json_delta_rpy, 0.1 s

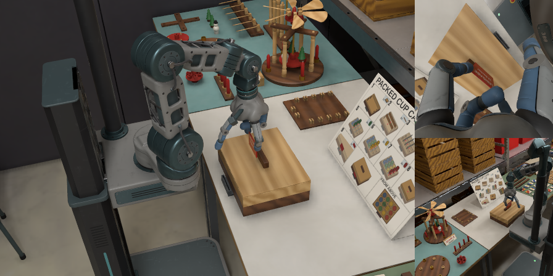R 340 -57 177, 7 1 -100, -2 100 1, 66, tips 0 -43 158, 106 0 151, 0 42 160, 24 0 99. Base. Camera -5 -1197 1142, 14 77 -63, 97 -24 -7

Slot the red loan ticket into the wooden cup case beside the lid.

{"arm": {"position": {"x": -0.1, "y": -0.8, "z": 0.0}, "grip": 0.32}}
